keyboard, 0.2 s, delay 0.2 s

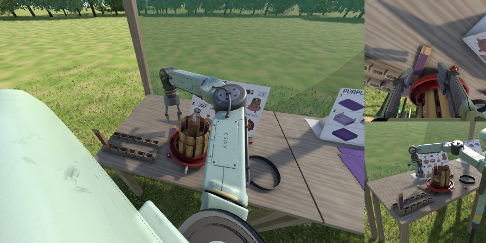R -50 489 532, 8 96 -26, 96 0 28, 56. Base. Camera 1351, 0 69 72, 100 0 0

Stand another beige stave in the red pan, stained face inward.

> a1 f13 s2 k1 e3
